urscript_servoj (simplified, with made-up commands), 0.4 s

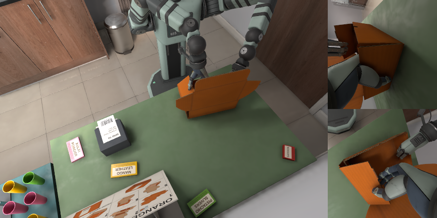R joints 147 -5 34 81 30 -47 -96, 542 -60 123, 33 -55 -77, 4 82 -57, 18, tips 12 21 104, 19 52 105, 4 52 105, -10 53 102. L joints 132 38 39 107 12 -9 -118, 556 119 22, 58 3 -82, 1 100 4, 5, tips 12 -28 105, 17 -44 106, 4 -45 104, -11 -45 102. Torso joints 517. Base. Camera 1023 -252 821, -51 5 -86, 24 97 -9
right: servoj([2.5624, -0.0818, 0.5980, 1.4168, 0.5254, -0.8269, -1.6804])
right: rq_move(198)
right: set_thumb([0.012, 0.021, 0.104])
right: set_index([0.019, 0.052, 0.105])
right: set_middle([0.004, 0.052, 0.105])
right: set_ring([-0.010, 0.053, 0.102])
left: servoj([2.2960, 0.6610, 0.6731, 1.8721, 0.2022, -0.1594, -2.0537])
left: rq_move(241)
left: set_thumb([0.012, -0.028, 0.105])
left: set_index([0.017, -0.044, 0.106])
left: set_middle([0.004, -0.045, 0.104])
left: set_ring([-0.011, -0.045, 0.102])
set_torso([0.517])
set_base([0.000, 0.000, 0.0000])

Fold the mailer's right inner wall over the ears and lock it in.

right: servoj([2.5582, 0.0923, 0.6512, 1.4999, 0.5165, -0.7485, -1.7155])
right: rq_move(140)
right: set_thumb([0.013, 0.011, 0.104])
right: set_index([0.017, 0.063, 0.106])
right: set_middle([0.004, 0.063, 0.106])
right: set_ring([-0.010, 0.063, 0.102])
left: servoj([2.2642, 0.6666, 0.6590, 1.8767, 0.1826, -0.1295, -2.0885])
left: rq_move(255)
left: set_thumb([0.014, -0.046, 0.099])
left: set_index([0.017, -0.034, 0.102])
left: set_middle([0.004, -0.043, 0.104])
left: set_ring([-0.010, -0.043, 0.101])
set_torso([0.516])
set_base([0.000, 0.000, 0.0001])
